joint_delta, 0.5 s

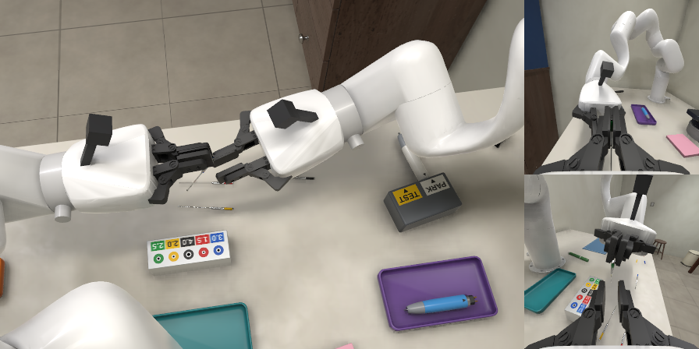R joints 8 38 35 113 88 56 -154, 380 190 151, -34 93 -15, 92 36 13, 17. L joints -36 12 4 149 68 103 -157, 366 237 201, 11 -99 11, -99 -10 8, 3. Camera 77 166 768, 42 -2 -91, -5 -100 0

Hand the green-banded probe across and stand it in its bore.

R509492508496509489509500 L500500500500500500500497
